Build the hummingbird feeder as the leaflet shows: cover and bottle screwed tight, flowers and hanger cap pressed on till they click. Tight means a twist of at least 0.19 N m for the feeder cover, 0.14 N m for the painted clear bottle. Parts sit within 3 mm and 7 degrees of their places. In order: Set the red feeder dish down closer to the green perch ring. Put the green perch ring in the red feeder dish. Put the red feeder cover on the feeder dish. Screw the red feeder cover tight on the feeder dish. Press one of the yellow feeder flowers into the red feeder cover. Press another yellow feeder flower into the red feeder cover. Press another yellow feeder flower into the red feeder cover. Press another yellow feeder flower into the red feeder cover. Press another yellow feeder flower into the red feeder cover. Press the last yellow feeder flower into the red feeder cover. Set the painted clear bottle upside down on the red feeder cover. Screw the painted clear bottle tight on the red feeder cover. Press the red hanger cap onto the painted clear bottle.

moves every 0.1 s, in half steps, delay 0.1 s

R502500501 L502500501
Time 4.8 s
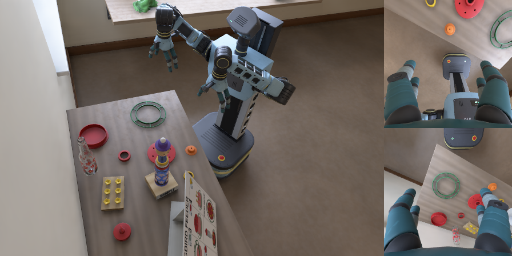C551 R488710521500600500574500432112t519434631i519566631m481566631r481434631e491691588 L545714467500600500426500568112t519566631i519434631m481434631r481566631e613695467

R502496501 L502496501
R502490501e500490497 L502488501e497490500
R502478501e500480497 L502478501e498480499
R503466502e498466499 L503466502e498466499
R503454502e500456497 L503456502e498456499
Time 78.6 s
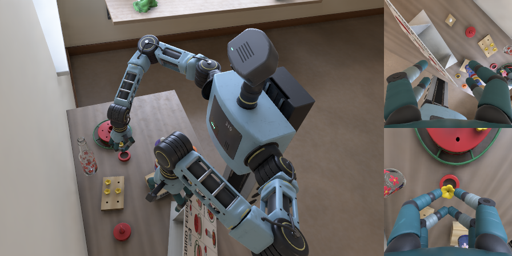C551 R449767440500600499580501560019t518483630i519518630m481506626r481494626e478683505 L503688343500600500419500558072t519544631i519456631m481456631r481544631e562652298

R464516576e521500525
R481524541e506506508
R495520515e498506498
R499512504
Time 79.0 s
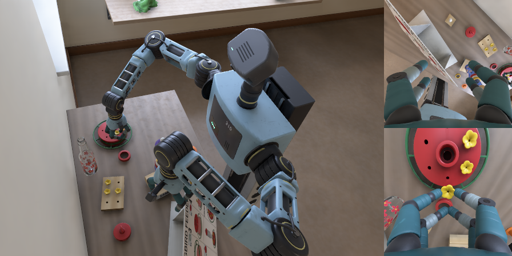C551 R442770455501600500581500558019t518483630i519518630m481506626r481494626e483683512 L503688343500600500419500558072t519544631i519456631m481456631r481544631e562652298

hold
hold
hold
hold
hold
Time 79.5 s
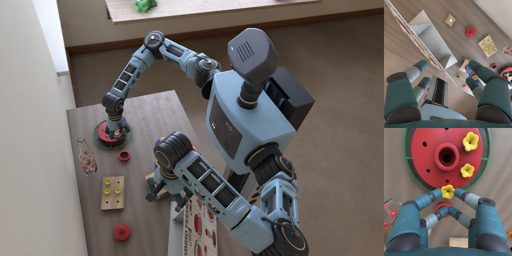C551 R442772456500600500582499558019t518483630i519518630m481506626r481494626e482683511 L503688343500600500419500558072t519544631i519456631m481456631r481544631e562652298

R502498498
hold
R503498497
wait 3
R496506507
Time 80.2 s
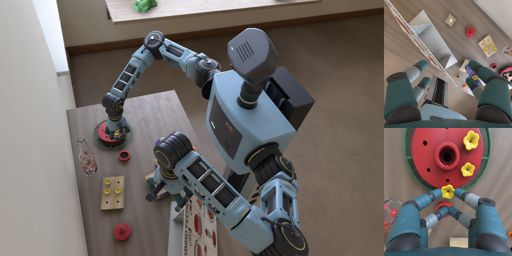C551 R442772455500600500582499558019t518483630i519518630m481506626r481494626e482683511 L503688343500600500419500558072t519544631i519456631m481456631r481544631e562652298

R491514514
R488522516
R493522511
R497522503500500502500
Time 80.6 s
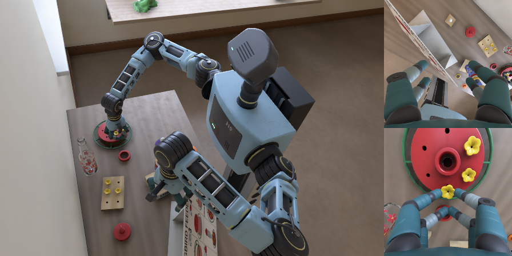C551 R440774457501600500581499558019t518483630i519518630m481506626r481494626e482684511 L503688343500600500419500558072t519544631i519456631m481456631r481544631e562652298

R502518500
hold
R502504500
hold
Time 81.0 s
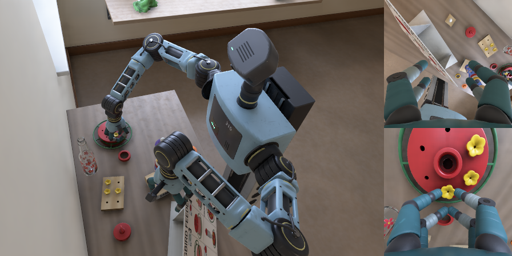C551 R440777457500600500582500558019t518483630i519518630m481506626r481494626e482685510 L503688343500600500419500558072t519544631i519456631m481456631r481544631e562652298

hold
hold
R502506500
R502512500
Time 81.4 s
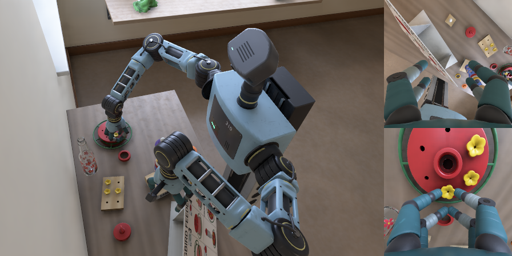C551 R440777457500600500582500558019t518483630i519518630m481506626r481494626e481685510 L503688343500600500419500558072t519544631i519456631m481456631r481544631e562652298

R502518500
R502520500
hold
hold
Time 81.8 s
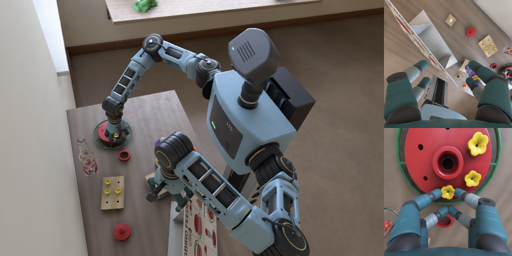C551 R440779457500600501582500558018t518483630i519517630m481506626r481494626e481685509 L503688343500600500419500558072t519544631i519456631m481456631r481544631e562652298

hold
R500508502t500510497i500483494m500494498r500506498
R500506502t500503499i500494498m500498499r500502499
R502504502t500499500i500501500m500501500r500499500
R502500502t500497500i500503500m500503500r500497500
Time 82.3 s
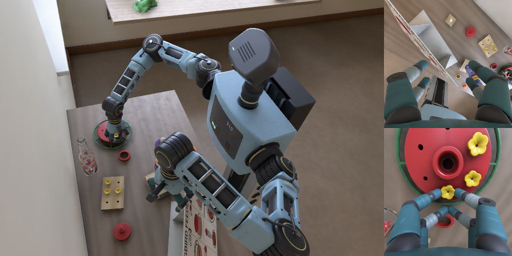C551 R440779457500600501582500558019t518483630i519518630m481506627r481494627e481686509 L503688342500600500419500558072t519544631i519456631m481456631r481544631e562652298

R502498502t500495500i500505500m500505500r500495500
R502490500t500492501i500508501m500512503r500488503
R502474498t500491501i500508501m500514503r500486503
R506458491500502500500t500496501i500504501m500512503r500488503
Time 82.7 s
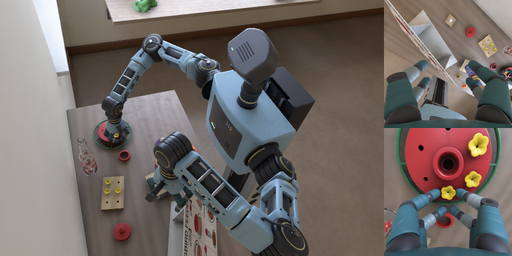C551 R440779457500600500582500558029t518478630i519522630m481512627r481488627e481685509 L503688343500600500419500558072t519544631i519456631m481456631r481544631e562652298

R520456466500516500500m500508502r500492502
R536466432500532500500t500502500i500499500
R546482398500548500500m500503501r500497501e462494450
R547492373500556500500i500499500
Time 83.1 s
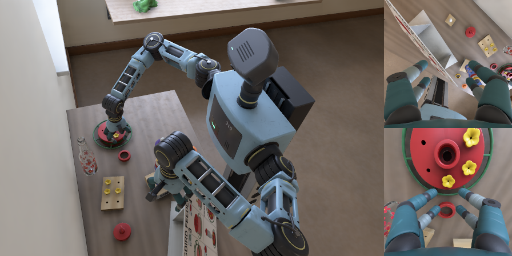C551 R442772453500600500586500551037t518474631i519526631m481523630r481477630e481684510 L503688343500600500419500558072t519544631i519456631m481456631r481544631e562652298

R534496360500560500500
R521498355498562500500
R505498353498564500500
R496500354498564500500
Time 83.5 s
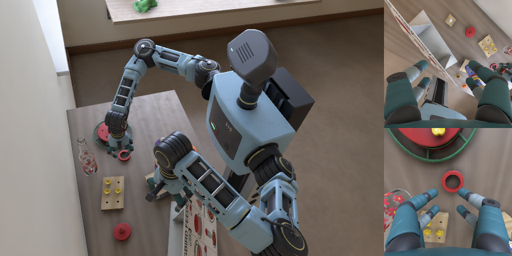C551 R448771430500600501598500519035t518475631i519526631m481525631r481475631e472684495 L503688343500600500419500558072t519544631i519456631m481456631r481544631e562652298

R482498354498564500500
R471498358498562500500
R460498370498558502500
R456498386498554502500
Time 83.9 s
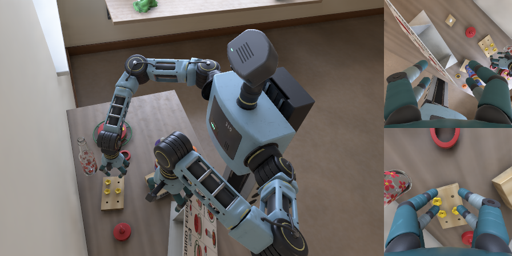C551 R445771405501600501598499481035t518475631i519526631m481525631r481475631e466688472 L503688343500600500419500558072t519544631i519456631m481456631r481544631e562652298

R458498413497542503500
R467498439497532503500
R480498469
R490498490500508502500
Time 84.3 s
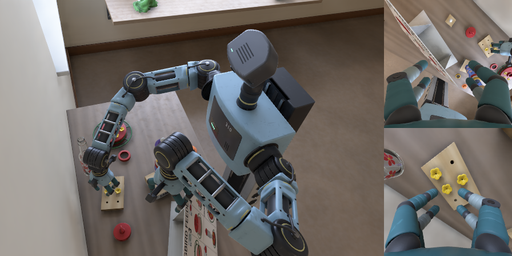C551 R438771387501600501589499455035t518475631i519526631m481525631r481475631e468692454 L503688342500600500419500558072t519544631i519456631m481456631r481544631e562652298

hold
hold
hold
hold
hold
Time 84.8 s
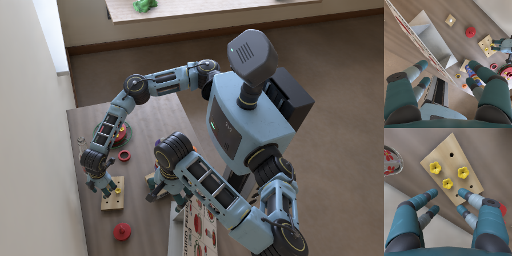C551 R437771386500600500588500452035t518475631i519526631m481525631r481475631e468692451 L503688342500600500419500558072t519544631i519456631m481456631r481544631e562652298

R501500504
R499500504
hold
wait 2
R502518502
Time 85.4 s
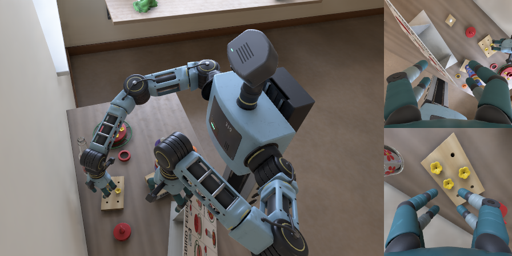C551 R437771386500600500588500452035t518475631i519526631m481525631r481475631e468692451 L503688342500600500419500558072t519544631i519456631m481456631r481544631e562652298

R502536502
R502546502
R500544500
R502538500
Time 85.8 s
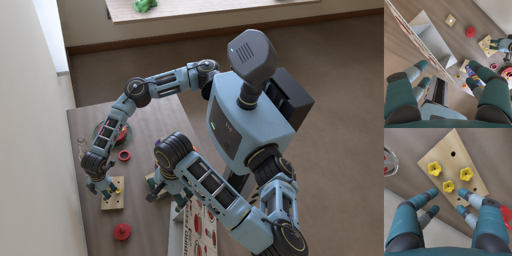C551 R436777386501600500588500452035t518475631i519526631m481525631r481475631e469695450 L503688342500600500419500558072t519544631i519456631m481456631r481544631e562652298

R502532500
R502520502
hold
hold
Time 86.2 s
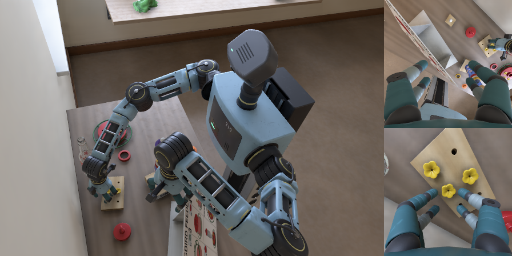C551 R436782386500600500588500452035t518475631i519526631m481525631r481475631e471698448 L503688342500600500419500558072t519544631i519456631m481456631r481544631e562652298

hold
Rt500511500i500489500m500489500r500511500
Rt500503499i500495499m500495499r500505499
Rt501503500i500497500m500497500r500503500
Rt501504500i500495500m500495500r500504500
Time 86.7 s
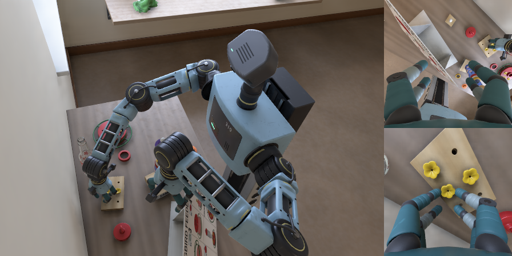C551 R436783386500600500588500452024t518480631i519520631m481519631r481481631e471698448 L503688342500600500419500558072t519544631i519456631m481456631r481544631e562652298

Rt500503501i500496501m500496501
Ri500499500m500496500
Rt500503499i500495498m500497499r500503499
Rt500509497i500486495m500489496r500511496
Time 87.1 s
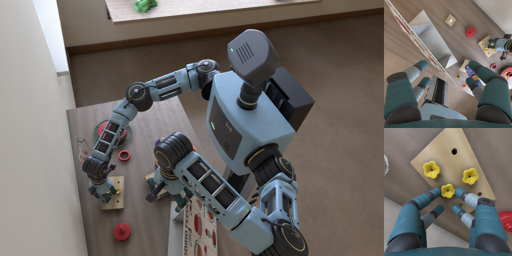C551 R436782386500600500588500452022t518481632i519519632m481516631r481484631e471698448 L503688342500600500419500558072t519544631i519456631m481456631r481544631e562652298

R502500502t500514494i500478491m500482491r500518492
Rt500515494i500477490m500482491r500518492
Rt500516494i500476490m500487494r500513494
hold
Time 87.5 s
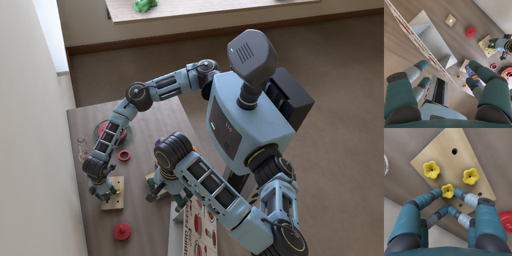C551 R436783386500600500588500452019t519483630i519518631m481506627r481494627e471698448 L503688342500600500419500558072t519544631i519456631m481456631r481544631e562652298

hold
R502482502
R502464502
R503438505
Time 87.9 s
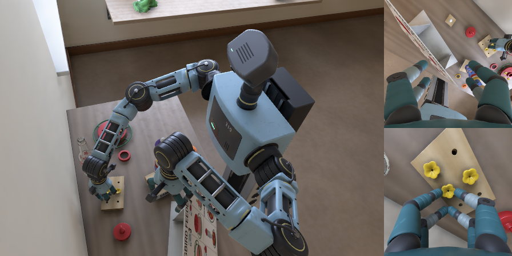C551 R436781386500600500588500452018t519484630i519518631m481505627r481494627e471698448 L503688342500600500419500558072t519544631i519456631m481456631r481544631e562652298

R508424512500504500500
R523430542500518500500t500514495i500476490m500490495r500510495e481450567
R541448581500536500500
R555472617500552498500
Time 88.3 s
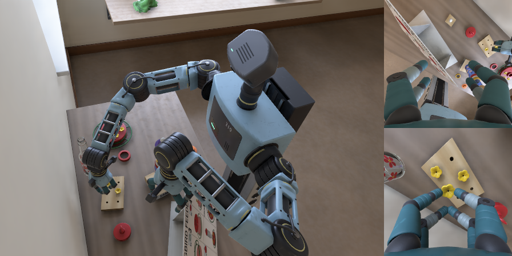C551 R438770389499600500585501448018t519483631i519518631m481505627r481494627e468691454 L503688342500600500419500558072t519544631i519456631m481456631r481544631e562652298

R557488636498560498500
R541498645498564498500t500514495i500477490
R518500648500566498500
R487500649501566496500
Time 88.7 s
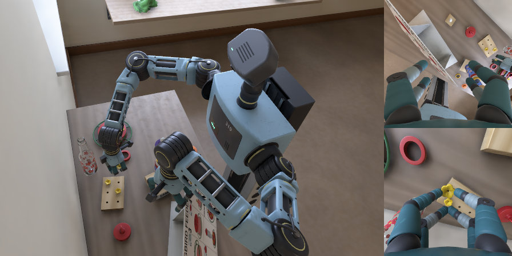C551 R447768412499600499562500422018t519483631i519518631m481505627r481494627e467686478 L503688343500600500419500558072t519544631i519456631m481456631r481544631e562652298

R461500647501566496500t500513495i499478490m500491495r500509495
R442500649501566496500i499478491e541488591
R434500647502564498500
R432500647502564500500
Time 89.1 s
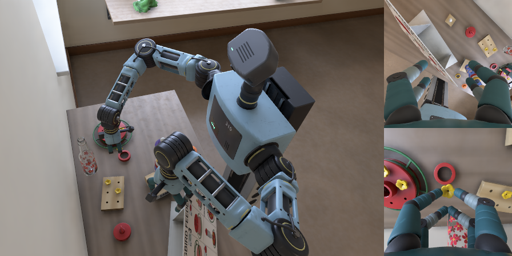C551 R440768437500600499527499404018t519483631i519518631m481505627r481494627e474685498 L503688343500600500419500558072t519544631i519456631m481456631r481544631e562652298

R430500646502564500500t500514495i499477490
R430498646502566500500
R430498644502564500500
R434500637502562500500
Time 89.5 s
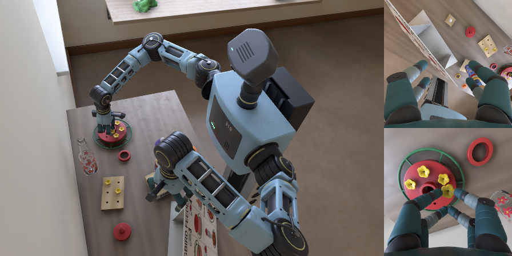C551 R427768462500600499489499401018t519483631i519518631m481505627r481494627e481684509 L503688343500600500419500558072t519544631i519456631m481456631r481544631e562652298

R441504624502554500500
R460514587502538500500
R479524549502522502500
R492522517
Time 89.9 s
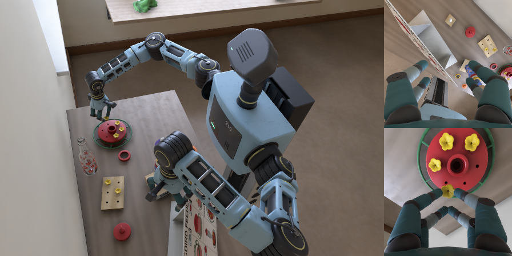C551 R418769482501600499460500408018t519483631i519518631m481505627r481494627e483685512 L503688343500600500419500558072t519544631i519456631m481456631r481544631e562652298

hold
hold
hold
hold
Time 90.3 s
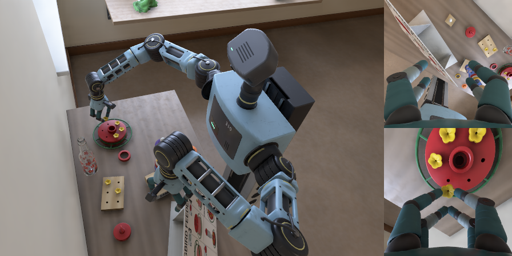C551 R417772483500600500458500409018t519483631i519518631m481505627r481494627e482686511 L503688343500600500419500558072t519544631i519456631m481456631r481544631e562652298

hold
R502498498
R505498497
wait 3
R509506496
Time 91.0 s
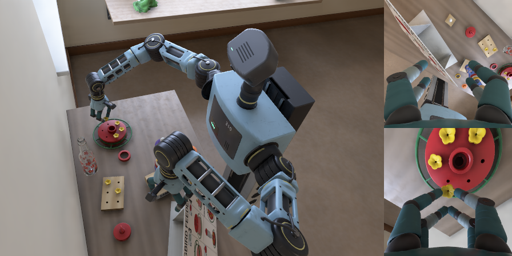C551 R418772483500600500458500409018t519483631i519518631m481505627r481494627e483686511 L503688343500600500419500558072t519544631i519456631m481456631r481544631e562652298

R516514493
R518520494
R511522496
R507520497i499477490
